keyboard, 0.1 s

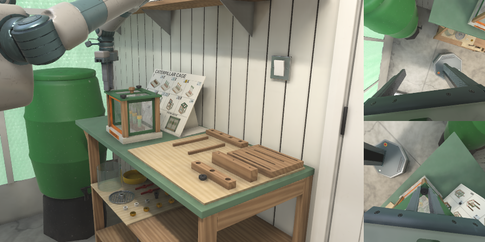R -337 242 1466, 0 100 0, 31 0 95, 25. L -772 118 1493, 0 100 0, 86 0 -52, 128. Base. Camera 456, 0 26 96, 100 0 0

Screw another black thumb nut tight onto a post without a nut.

R> x25
